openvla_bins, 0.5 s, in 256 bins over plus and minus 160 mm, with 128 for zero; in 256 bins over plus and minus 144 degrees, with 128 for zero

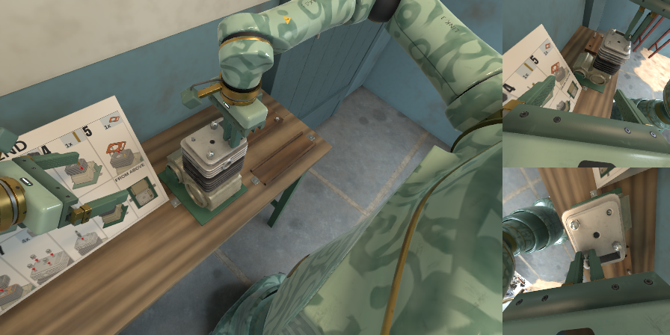R -40 -60 568, -16 54 83, -62 -70 35, 12. L -264 17 465, 37 -21 91, 82 53 -21, 110. Base. Camera 1457, 15 -54 -83

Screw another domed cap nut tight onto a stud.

128 128 128 119 158 174 17 128 128 128 128 128 128 255 128 128 128
